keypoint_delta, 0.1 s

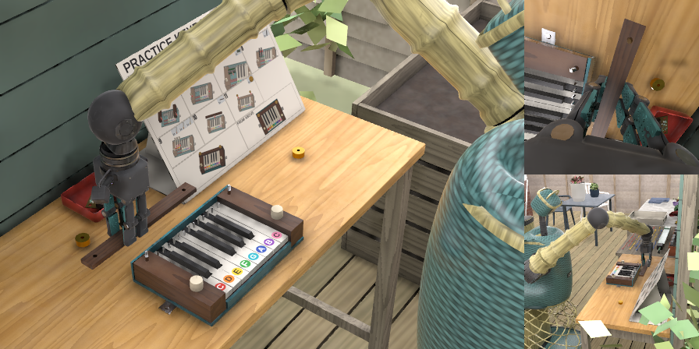R -237 973 1119, -1 100 0, -80 -1 61, 27. Camera 1049, 0 61 79, 100 0 0

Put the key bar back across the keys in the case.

R548476501482499517526500484
